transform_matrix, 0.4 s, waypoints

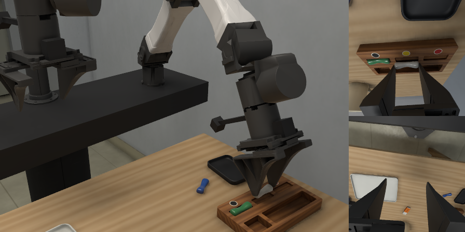R 262 -125 980, 4 1 -100, 1 100 1, 75. L 556 136 826, 48 -8 -87, 13 99 -3, 44. Camera 835 -358 1208, -66 63 -41, 69 72 1
right matrix: -0.999 0.010 0.038 0.262 0.010 1.000 0.008 -0.125 -0.038 0.008 -0.999 0.980; gripper: 0.075
left matrix: -0.869 0.126 0.478 0.556 0.098 0.992 -0.084 0.136 -0.485 -0.026 -0.874 0.826; gripper: 0.044

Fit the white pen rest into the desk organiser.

right matrix: -0.999 0.010 0.037 0.262 0.010 1.000 0.009 -0.125 -0.037 0.010 -0.999 0.980
left matrix: -0.865 0.128 0.485 0.556 0.098 0.991 -0.087 0.135 -0.492 -0.028 -0.870 0.820; gripper: 0.042
